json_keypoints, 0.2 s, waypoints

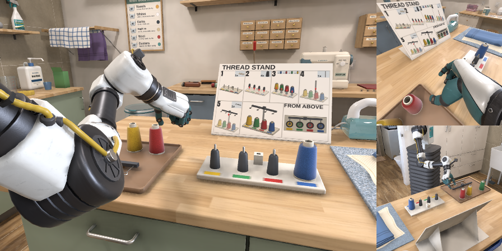R 543 -524 127, 57 -7 -82, -12 -99 0, 38, tips 15 10 125, 15 83 126, 7 43 74, -10 40 66, -22 39 60. Base. Camera -147 -407 317, 94 -22 -28, -23 -97 -2
{"arm": {"points": [473.8, -515.7, 224.7, 546.1, -494.8, 126.9, 539.2, -552.8, 126.8], "thumb": [14.7, 9.9, 124.5], "index": [15.0, 83.3, 125.8], "middle": [6.5, 43.4, 73.9], "ring": [-9.7, 40.3, 65.9], "little": [-21.6, 38.9, 59.5]}, "base": [0.0, 0.0, 0.000]}

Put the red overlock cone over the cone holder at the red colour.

{"arm": {"points": [502.3, -493.1, 222.6, 572.5, -463.4, 125.4, 572.3, -521.9, 125.1], "thumb": [14.7, 9.6, 124.5], "index": [15.0, 83.5, 125.7], "middle": [6.5, 43.5, 73.6], "ring": [-9.7, 40.3, 66.1], "little": [-21.4, 38.9, 59.5]}}
